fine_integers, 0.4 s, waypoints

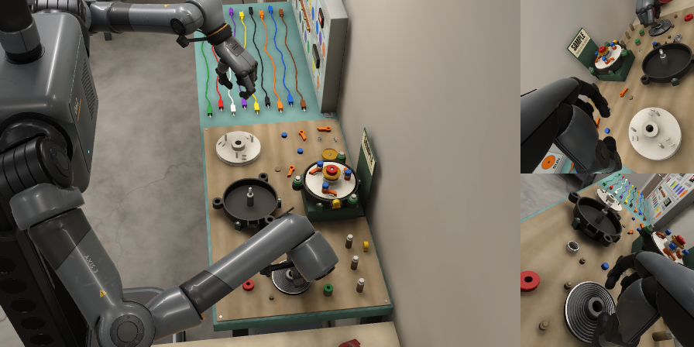R 527 -193 33, 0 1 -100, 7 100 1, 20, tips 17 21 108, 26 72 109, 6 44 75, -13 40 67. L 438 254 160, 0 -1 -100, -77 64 0, 16, tips 17 -24 107, 26 -69 109, 6 -44 75, -13 -41 67. Base. Camera 367 -922 1148, 7 67 -74, 99 -10 1
52711,-19277,3260,-1104,-31383,-81,2039,1737,2073,10751,2624,7171,10878,560,4352,7486,-1311,4029,6677,43811,25428,15979,13379,-28391,73,1615,1740,-2355,10708,2595,-6856,10870,560,-4384,7456,-1314,-4067,6683,0,0,0

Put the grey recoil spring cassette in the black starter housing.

52691,-19332,739,-1092,-31359,-74,2025,1742,2050,10752,2597,7180,10873,560,4358,7481,-1313,3999,6700,43845,25446,15956,13378,-28386,75,1661,1733,-2266,10748,2615,-6869,10877,560,-4454,7520,-1306,-4085,6695,4,0,-2
